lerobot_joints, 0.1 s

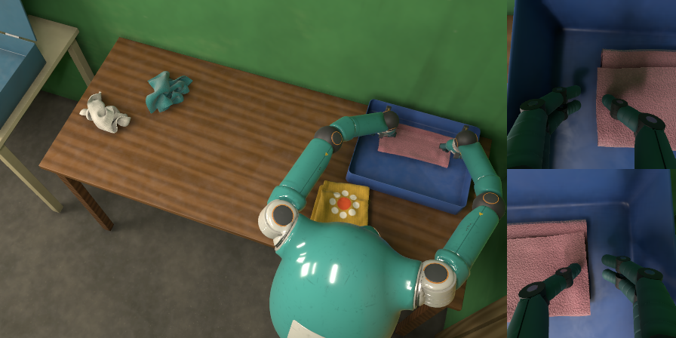R joints 93 41 -88 50 -95 54 -61, 714 -233 37, 36 -2 -93, 5 -100 4, 28, tips 0 -23 146, 12 22 147, -12 22 147. L joints 107 19 -113 45 -81 53 -34, 687 57 37, 35 8 -93, 9 -99 -5, 28, tips 0 23 145, 12 -22 147, -12 -22 147. Torso joints 452. Base. Camera -450 37 1775, 40 21 -89, 41 -91 -3
{"right_j1.pos": 92.9, "right_j2.pos": 41.3, "right_j3.pos": -88.1, "right_j4.pos": 49.7, "right_j5.pos": -94.5, "right_j6.pos": 54.5, "right_j7.pos": -60.6, "right_grip.pos": 23, "right_thumb_x.pos": 0.0, "right_thumb_y.pos": -23.3, "right_thumb_z.pos": 145.7, "right_index_x.pos": 11.5, "right_index_y.pos": 22.0, "right_index_z.pos": 146.6, "right_middle_x.pos": -11.5, "right_middle_y.pos": 22.4, "right_middle_z.pos": 146.7, "left_j1.pos": 106.7, "left_j2.pos": 19.3, "left_j3.pos": -112.5, "left_j4.pos": 44.5, "left_j5.pos": -80.5, "left_j6.pos": 52.8, "left_j7.pos": -34.3, "left_grip.pos": 23, "left_thumb_x.pos": 0.0, "left_thumb_y.pos": 23.3, "left_thumb_z.pos": 145.1, "left_index_x.pos": 11.5, "left_index_y.pos": -22.5, "left_index_z.pos": 146.7, "left_middle_x.pos": -11.5, "left_middle_y.pos": -22.1, "left_middle_z.pos": 146.7, "t1.pos": 451.6, "forward.pos": 0.0, "left.pos": 0.0, "turn_left.pos": 0.0}

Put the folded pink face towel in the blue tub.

{"right_j1.pos": 94.9, "right_j2.pos": 43.3, "right_j3.pos": -86.7, "right_j4.pos": 51.6, "right_j5.pos": -92.1, "right_j6.pos": 57.7, "right_j7.pos": -62.2, "right_grip.pos": 22, "right_thumb_x.pos": 0.0, "right_thumb_y.pos": -23.0, "right_thumb_z.pos": 145.6, "right_index_x.pos": 11.5, "right_index_y.pos": 22.5, "right_index_z.pos": 146.6, "right_middle_x.pos": -11.5, "right_middle_y.pos": 23.0, "right_middle_z.pos": 146.7, "left_j1.pos": 109.9, "left_j2.pos": 21.2, "left_j3.pos": -113.0, "left_j4.pos": 46.9, "left_j5.pos": -76.6, "left_j6.pos": 54.1, "left_j7.pos": -35.8, "left_grip.pos": 23, "left_thumb_x.pos": 0.0, "left_thumb_y.pos": 22.6, "left_thumb_z.pos": 144.8, "left_index_x.pos": 11.5, "left_index_y.pos": -22.6, "left_index_z.pos": 146.6, "left_middle_x.pos": -11.5, "left_middle_y.pos": -22.1, "left_middle_z.pos": 146.5, "t1.pos": 451.4, "forward.pos": 0.0, "left.pos": 0.1, "turn_left.pos": 0.0}
